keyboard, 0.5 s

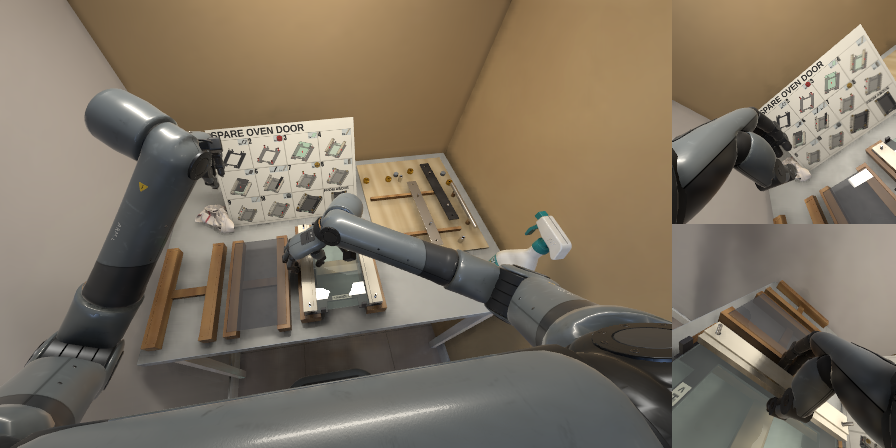R -81 642 311, 0 100 0, -99 0 -16, 45, tips 17 15 123, 26 76 125, 6 77 125, -15 76 121. L -259 391 398, 0 100 0, 14 0 -99, 20, tips 17 -29 123, 25 -65 125, 6 -65 125, -13 -40 67. Base. Camera 668, 0 82 57, 100 0 0

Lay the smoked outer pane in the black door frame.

R> d4 r61 w1 e1 x2 thumb 0 3 0
